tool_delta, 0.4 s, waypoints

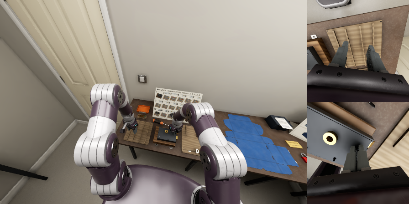R 170 770 415, 0 100 0, 90 0 44, 7. L -159 700 400, 0 100 0, -85 1 53, 46. Base. Camera 1746, 0 70 71, 100 0 0

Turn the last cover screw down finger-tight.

R500500500500500512515 B500500500
